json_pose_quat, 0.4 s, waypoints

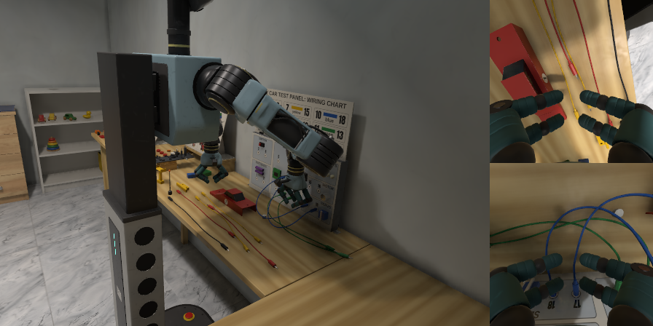R 441 -133 74, 5 0 -100, 7 100 0, 19, tips 19 -18 109, 19 18 109, -19 18 109, -19 -18 109. L 261 161 98, -1 -2 -100, -93 38 0, 18, tips 19 17 109, 19 -17 109, -19 -17 109, -19 17 109. Base. Camera -366 -887 593, 57 76 -31, 81 -59 5
{"right": {"position": [0.441, -0.133, 0.074], "rotation": [0.026, 0.033, 0.999, -0.001], "gripper": 0.019, "thumb": [0.019, -0.018, 0.109], "index": [0.019, 0.018, 0.109], "middle": [-0.019, 0.018, 0.109], "ring": [-0.019, -0.018, 0.109]}, "left": {"position": [0.261, 0.161, 0.098], "rotation": [0.009, 0.558, -0.829, 0.008], "gripper": 0.018, "thumb": [0.019, 0.017, 0.109], "index": [0.019, -0.017, 0.109], "middle": [-0.019, -0.017, 0.109], "ring": [-0.019, 0.017, 0.109]}, "base": [0.000, 0.000, 0.000]}

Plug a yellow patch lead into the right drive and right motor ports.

{"right": {"position": [0.311, -0.150, 0.081], "rotation": [0.000, 0.286, 0.958, -0.003], "gripper": 0.018, "thumb": [0.019, -0.017, 0.109], "index": [0.019, 0.017, 0.109], "middle": [-0.019, 0.017, 0.109], "ring": [-0.019, -0.017, 0.109]}, "left": {"position": [0.237, 0.199, 0.038], "rotation": [0.011, 0.676, -0.737, 0.013], "thumb": [0.019, 0.018, 0.110], "middle": [-0.019, -0.018, 0.109]}}
